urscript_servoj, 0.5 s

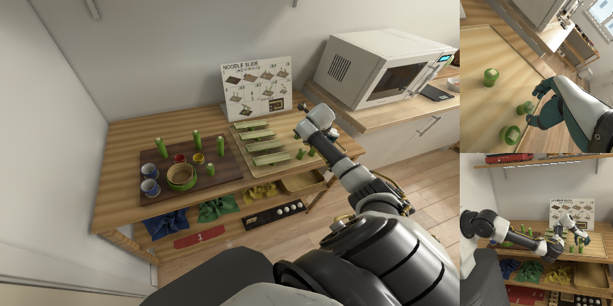R joints 8 55 82 18 -87 84, 375 -666 884, 0 0 -100, 0 -100 0, 43, tips 15 18 125, 24 76 126, 6 76 125, -10 40 66, -22 39 59. Torso joints 352. Base. Head -29 47. Camera 76 -44 1451, 57 -32 -75, -48 -88 1
servoj([0.1351, 0.9557, 1.4356, 0.3057, -1.5252, 1.4691])
rq_move(141)
set_thumb([0.015, 0.018, 0.125])
set_index([0.024, 0.076, 0.126])
set_middle([0.006, 0.076, 0.125])
set_ring([-0.010, 0.040, 0.066])
set_little([-0.022, 0.039, 0.059])
set_torso([0.352])
set_base([0.000, 0.000, 0.0000])
set_head([-0.4995, 0.8192])

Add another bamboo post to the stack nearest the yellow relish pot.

servoj([0.1542, 0.8759, 1.3490, 0.2217, -1.4544, 1.4484])
rq_move(191)
set_thumb([0.015, 0.027, 0.125])
set_index([0.024, 0.063, 0.126])
set_middle([0.006, 0.066, 0.125])
set_little([-0.021, 0.039, 0.059])
set_base([0.000, 0.000, 0.0002])
